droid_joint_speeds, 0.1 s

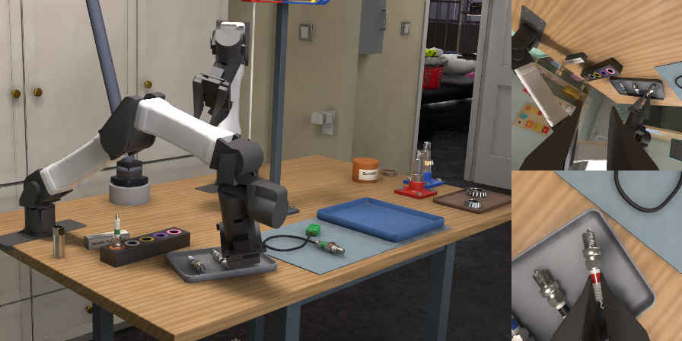R joints 8 59 47 80 67 53, 492 -136 22, -14 38 -91, 73 67 16, 9. L joints 50 -22 112 45 72 0, 211 34 208, 18 -71 -68, 87 44 -22, 33. Camera 1371 -1184 514, -62 75 -23, 77 64 4

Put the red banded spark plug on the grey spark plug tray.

[0.00, 0.00, 0.04, -0.02, -0.05, 0.00, 0.63, 0.00, 0.00, 0.00, 0.00, 0.00, 0.00, 0.56]
